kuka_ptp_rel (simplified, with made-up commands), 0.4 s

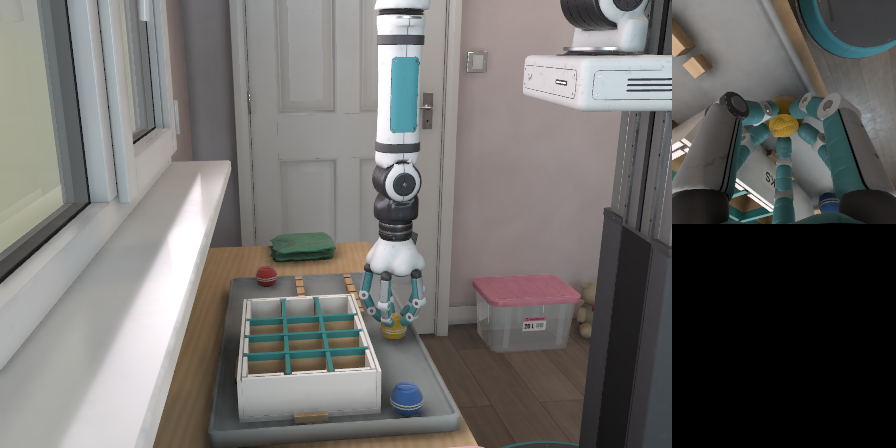R joints -17 68 111 1 1 -87, 431 116 784, 0 0 -100, -23 97 0, 31, tips 0 -23 146, 22 -7 146, 14 19 147, -14 19 146, -23 -7 146. Torso joints 877. Base. Camera 512 1178 1256, 2 -96 -27, -100 -2 -1

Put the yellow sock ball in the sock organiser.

PTP_REL {A1 0.03, A2 -4.67, A3 3.32, A4 -2.70, A5 1.34, A6 2.67}
GRIP(15.2)
